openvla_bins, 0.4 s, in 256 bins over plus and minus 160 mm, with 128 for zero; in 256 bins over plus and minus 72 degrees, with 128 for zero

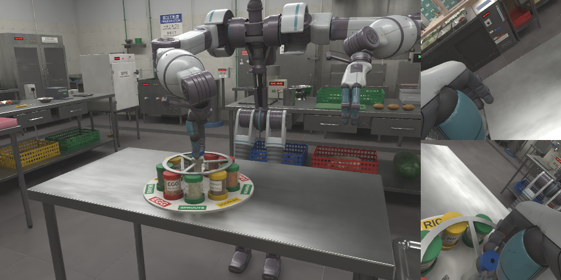R -45 37 1086, 3 97 25, 2 -25 97, 32, tips 21 31 153, 30 84 155, 6 83 154. L 435 -76 1014, 3 97 25, 38 -24 89, 75, tips 21 -11 153, 30 -105 155, 6 -106 155. Base. Camera 445, -3 -97 -25

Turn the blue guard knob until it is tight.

128 128 128 129 176 141 30 130 148 121 128 115 123 129 121 125 128 128 128 128 128 128 161 128 128 128 128 128 128 128 128 128 128 128 128
